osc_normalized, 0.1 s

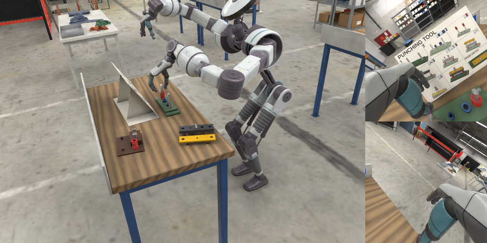R 592 -516 333, 1 1 -100, 31 -95 -1, 119, tips 21 -14 152, 30 130 154, 6 130 155. L 701 54 169, 0 0 -100, -100 0 0, 41, tips 21 -27 153, 33 -89 155, 9 -88 154. Base. Camera 1108 1621 894, -27 -81 -52, -93 36 -8

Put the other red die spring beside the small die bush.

[0.000, 0.000, 0.000, 0.000, 0.000, 0.000, -1.00, 0.000, 0.000, 0.000, 0.000, 0.000, 0.000, 0.000, 0.000, 0.000, 0.070, 0.131, -0.022, 0.000, 0.000, 0.000, 0.31, 0.000, 0.000, 0.000, 0.000, 0.000, 0.000, 0.000, 0.000, 0.000, 0.000, 0.000, 0.000]
